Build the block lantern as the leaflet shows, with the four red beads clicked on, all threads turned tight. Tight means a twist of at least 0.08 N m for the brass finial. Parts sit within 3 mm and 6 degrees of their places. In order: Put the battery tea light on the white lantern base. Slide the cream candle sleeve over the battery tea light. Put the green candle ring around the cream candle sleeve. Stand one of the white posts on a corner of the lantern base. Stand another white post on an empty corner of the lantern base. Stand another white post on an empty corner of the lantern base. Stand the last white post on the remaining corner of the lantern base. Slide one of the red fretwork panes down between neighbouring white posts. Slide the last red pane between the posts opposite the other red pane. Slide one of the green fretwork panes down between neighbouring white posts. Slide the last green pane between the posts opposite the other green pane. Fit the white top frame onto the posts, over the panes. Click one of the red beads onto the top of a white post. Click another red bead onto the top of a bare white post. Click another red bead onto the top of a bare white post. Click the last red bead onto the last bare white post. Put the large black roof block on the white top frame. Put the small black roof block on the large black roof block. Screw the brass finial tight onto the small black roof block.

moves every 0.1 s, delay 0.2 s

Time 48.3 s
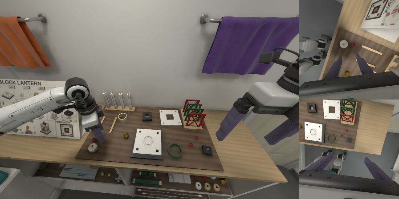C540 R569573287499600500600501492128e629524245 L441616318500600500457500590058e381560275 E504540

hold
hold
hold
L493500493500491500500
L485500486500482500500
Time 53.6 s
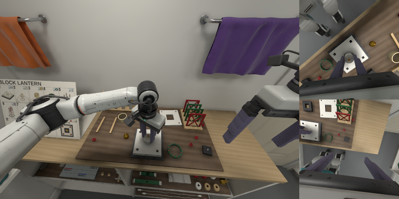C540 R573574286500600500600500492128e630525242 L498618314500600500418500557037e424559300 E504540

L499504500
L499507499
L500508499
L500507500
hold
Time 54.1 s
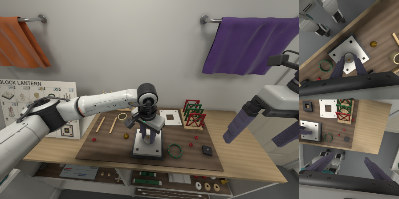C540 R573574286500600500600500492128e630525242 L498620314500600500418500557037e424560300 E504540

L500502500
hold
hold
L500501500499500500516
hold
L500501500500500500500
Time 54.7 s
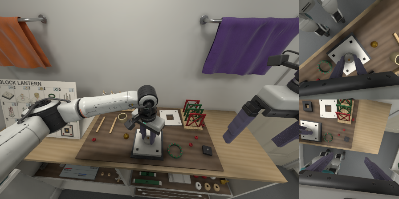C540 R573574286500600500600500492128e630525242 L498621314500600500418500557037e424561300 E504540

hold
hold
hold
L500492501
L499479502
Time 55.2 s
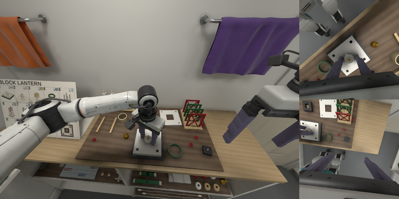C540 R573574286500600500600500492128e630525242 L498621314500600500418500557053e424561300 E504540

L491470509500502500500
L478468521500505500500
L467475532500507500520
L460488540500508500500
L456502543500508500500
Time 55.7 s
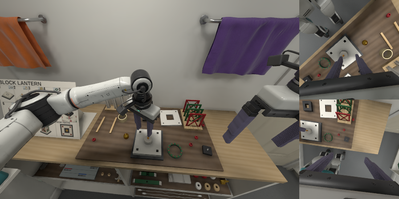C540 R573574286500600500600500492128e630525242 L491609321500600500421500561053e421555301 E504540

L456513544500508500500
L458519542500508501500
L459521540501508501500
L465518534501507500500
L475513524501505500500
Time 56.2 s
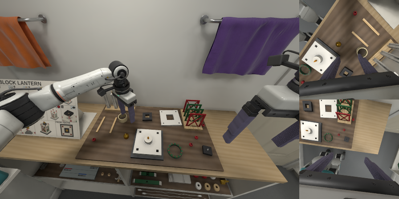C540 R573574286500600500600500492128e630525242 L468613344500600499431501572073e410552298 E504540

L486508514
L495504506
hold
hold
hold
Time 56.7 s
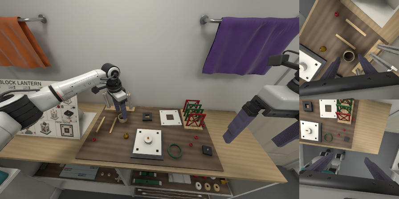C540 R573574286500600500600500492128e630525242 L458618354500600500435500576073e408553297 E504540

hold
L501510500
L501519500
L500521499
L500518500
L500511500
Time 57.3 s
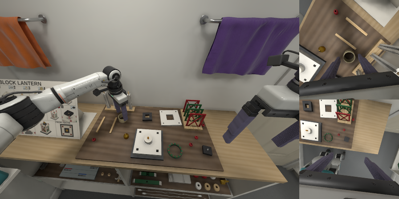C540 R573574286500600500600500492128e630525242 L459622353500600500435500576073e409555297 E504540

L500503500
hold
L500500500500500500476
L500500500
hold
hold
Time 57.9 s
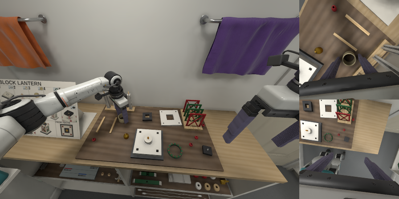C540 R573574286500600500600500492128e630525242 L459627353500600500435500576073e409557296 E504540

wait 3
L500500500500500500496
hold
hold
L502488498
L506477495
L516476484
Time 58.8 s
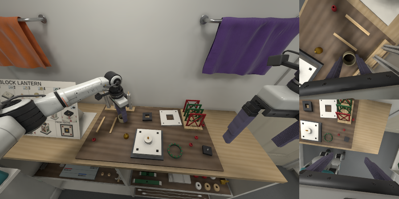C540 R573574286500600500600500492128e630525242 L459627353500600500435500576051e409557296 E504540

L529481471
L538482462
L542482458
L544482457
L544483457
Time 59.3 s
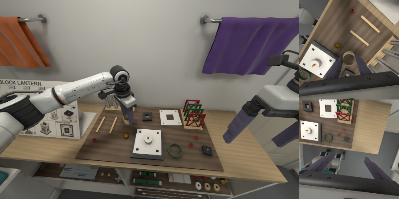C540 R573574286500600500600500492128e630525242 L473615339500600501435499576051e409554297 E504540

L541484460
L536486464e523492508
L528496472e517490506
L518508481e512498503
L509518491e505507500
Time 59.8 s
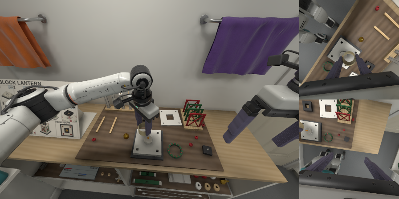C540 R573573286500600500600500492128e630525242 L494606318500600501435499576051e421551301 E504540

L503521498
L500514501
hold
hold
hold
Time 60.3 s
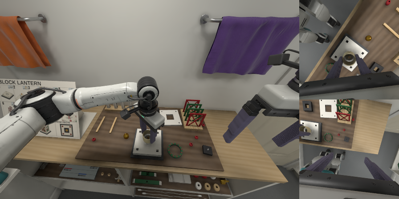C540 R573573286500600500600500492128e630525242 L498614314500600500435500576051e424553302 E504540

hold
L500501500
L500503499
L500505499
L500506500
L500508500
L500509500
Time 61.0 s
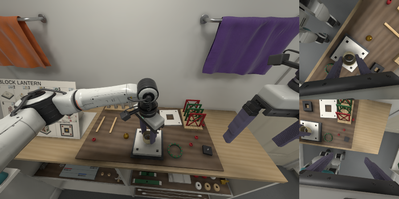C540 R573573286500600500600500492128e630525242 L498615314500600500435500576051e424554302 E504540

L500509500
L500507500
hold
L500501500
hold
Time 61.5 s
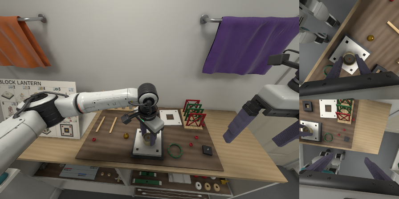C540 R573573286500600500600500492128e630525242 L498619314500600500435500576051e424556301 E504540

hold
L500501500500500500515
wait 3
L500493500
L500480500
L507472498500502500500
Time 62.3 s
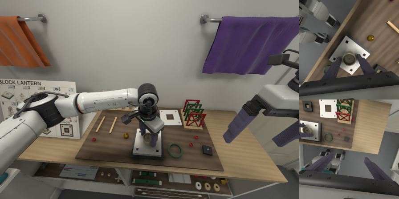C540 R573573286500600500600500492128e630525242 L498620314500600500435500576066e424556301 E504540

L520472494500505500500
L535485490500508500500
L546506487500510501500
L549521486500511500526
L546528487500511499500
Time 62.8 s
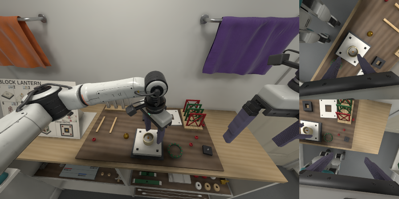C540 R573573286500600500600500492128e630525242 L506608311500600500441500580066e432550303 E504540

L537527489500509499500
L526521492500507499500
L515512496501504499500
L506505498
hold
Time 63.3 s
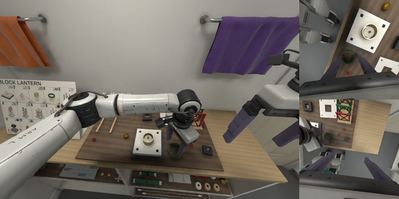C540 R573573286500600500600500492128e630525242 L528621305500600499456500590080e453555301 E504540

hold
hold
hold
hold
L500508500
L500516500
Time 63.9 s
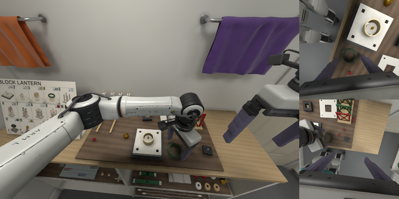C540 R573573286500600500600500492128e630525242 L529622304500600500457500590092e454556301 E504540

L500517500
L500514500
L499508500
hold
hold
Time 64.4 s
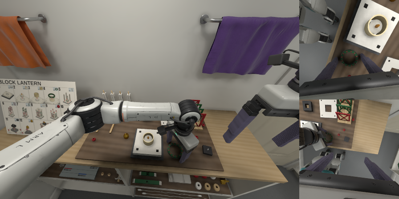C540 R573573286500600500600500492128e630525242 L529629304500600500457500590092e454559300 E504540

L501500500500500500476
hold
hold
hold
hold
hold
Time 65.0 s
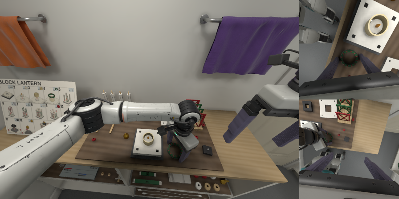C540 R573573286500600500600500492128e630525242 L529629304500600500457500590074e454559300 E504540

hold
L500500500500500500495
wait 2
L499490501
L497479501
L488471503
L478469506
L468466510
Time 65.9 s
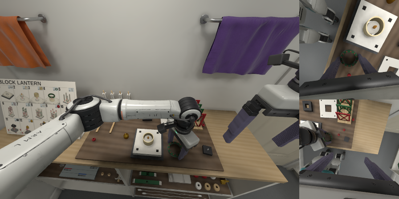C540 R573573286500600500600500492128e630525242 L529625305501600500457500590072e453557301 E504540

L461467512
L456475513
L455486513
L461498511
L470507508
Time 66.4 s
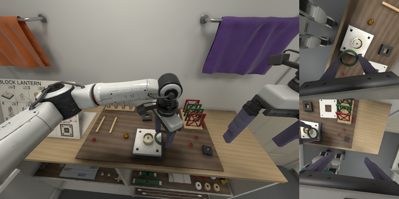C540 R573573286500600500600500492128e630525242 L511608310501600501457500590072e436549304 E504540

L484514505
L495517502
L499512500
hold
hold
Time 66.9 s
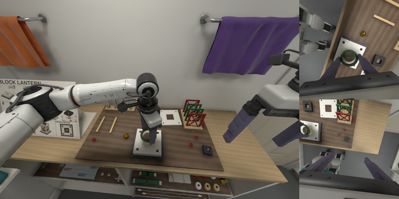C540 R573573286500600500600500492128e630525242 L498612314500600500457500590072e423551302 E504540

hold
L500502500
L500504500
L500506499
L501506499
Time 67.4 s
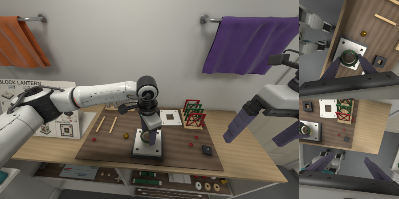C540 R573573286500600500600500492128e630525242 L497613314500600500457500590072e423552302 E504540

L501504500
hold
L500500500
hold
L500501500
L500508500
L500515500
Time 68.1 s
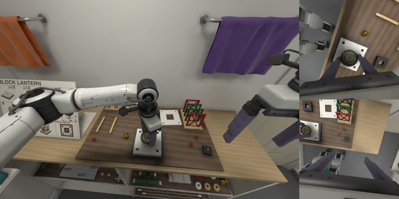C540 R573573286500600500600500492128e630525242 L498615314500600500457500590072e423553302 E504540

L500516500
L500512500
L500506500
hold
hold
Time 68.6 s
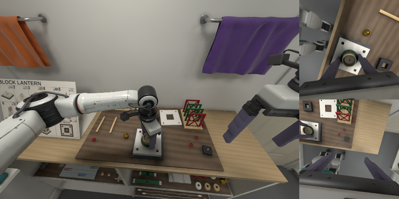C540 R573573286500600500600500492128e630525242 L498622314500600500457500590072e423556301 E504540

L500501500500500500514
hold
hold
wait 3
L500493500500501500500
L500480500500502500500
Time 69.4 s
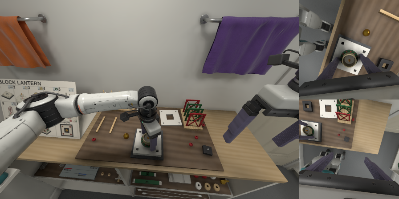C540 R573573286500600500600500492128e630525242 L498622314500600500457500590086e423556301 E504540

L498469503499511502500
L494465507499526504500
L489470516499536504460
L482480527499541505460
L476488535500544506460
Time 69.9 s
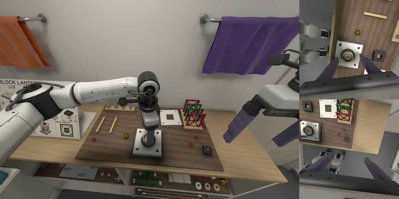C540 R573573286500600500600500492128e630525242 L496608316497600500483500599086e424549302 E504540

L474491539502545506500
L474492542503545505471
L474493543503545504500
L474493542504545504500
L475493542505545504500
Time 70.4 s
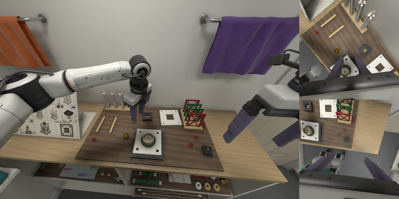C540 R573573286500600500600500492128e630525242 L483602337490599508562500579045e421541302 E504540

L477493541506543503500
L479494538505540501500
L482495532505534501500
L488496523504525501500
L494497513502515500500
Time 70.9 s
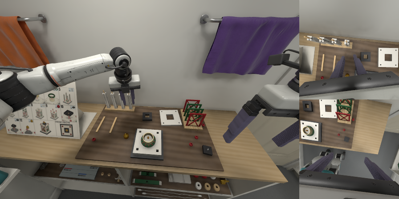C540 R573573286500600500600500492128e630525242 L470598359498597523599500511035e412538300 E504540

L497499505501506500500
hold
hold
hold
L501509507500501500500
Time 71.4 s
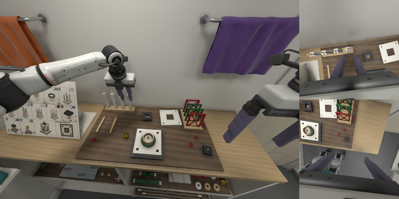C540 R573573286500600500600500492128e630525242 L467598364502597526600500492035e408538298 E504540

L502519515
L502525519
L502526520
L502523517
L502518514
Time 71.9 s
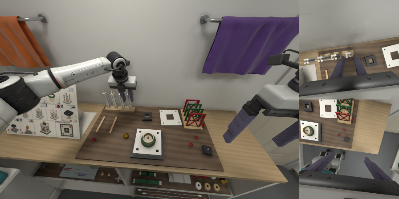C540 R573573286500600500600500492128e630525242 L468606370502597525600500491035e412541300 E504540

L501510508
hold
hold
L500500500500500500465
hold
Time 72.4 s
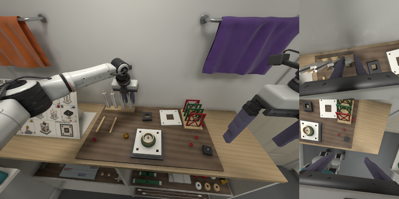C540 R573573286500600500600500492128e630525242 L469612375502597526600500491035e418545301 E504540

hold
hold
hold
hold
hold
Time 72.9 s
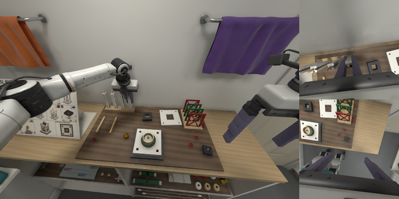C540 R573573286500600500600500492128e630525242 L469612375502597525600500491018e418545301 E504540

hold
L500488500
L500477498500498500500
L504475490500488500500
L509480481500477500500
L513485473500466501500
L515489467499458500500
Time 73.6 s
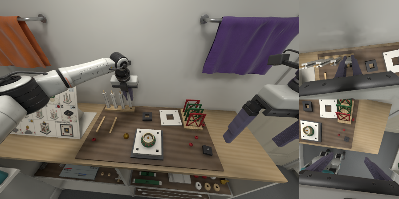C540 R573573286500600500600500492128e630525242 L470605373501597526600500499018e417541301 E504540

L517491464500455500500
L517491463500455500500
L517491462499455500500
L518490462499454500500e523489502
L519491462500454500500e524475501
